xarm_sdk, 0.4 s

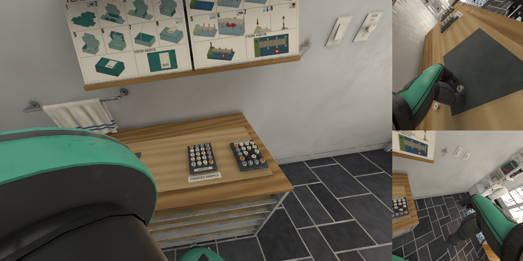R 482 -73 1281, 0 0 -100, 100 0 0, 96, tips 15 -12 123, 21 106 124, 4 106 125, -13 107 122, -28 104 102. L 56 722 777, 0 1 -100, -80 60 0, 8, tips 15 -31 124, 15 -64 126, 7 -43 74, -10 -40 66, -21 -39 59. Base. Head 43 34. Camera 130 60 1282, 51 56 -65, 67 -73 -10
right.set_servo_cartesian([481.8, -72.8, 1280.6, 179.9, 0.0, 90.0])
right.set_gripper_position(850)
right.move_thumb(14.9, -12.0, 123.1)
right.move_index(21.1, 105.6, 124.2)
right.move_middle(3.9, 106.3, 125.3)
right.move_ring(-12.6, 106.7, 121.6)
right.move_little(-28.1, 104.4, 102.2)
left.set_servo_cartesian([55.5, 722.0, 777.4, 179.7, 0.5, -126.7])
left.set_gripper_position(69)
left.move_thumb(15.2, -30.8, 124.5)
left.move_index(15.0, -63.8, 125.8)
left.move_middle(6.7, -43.4, 73.7)
left.move_ring(-9.8, -40.1, 65.7)
left.move_little(-21.1, -39.0, 59.2)
base.move(0.0, 0.0, 0.0)
head.move(43.0, 34.4)

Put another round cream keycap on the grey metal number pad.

right.set_servo_cartesian([481.8, -72.5, 1280.6, 179.9, 0.0, 90.0])
left.set_servo_cartesian([55.8, 722.3, 787.5, 179.6, 0.5, -126.7])
left.set_gripper_position(0)
left.move_thumb(15.2, -38.8, 122.8)
left.move_index(16.3, -54.2, 123.4)
left.move_middle(6.7, -43.4, 71.7)
left.move_ring(-9.8, -40.1, 63.7)
left.move_little(-21.1, -39.0, 58.2)
base.move(0.2, 0.0, 0.0)
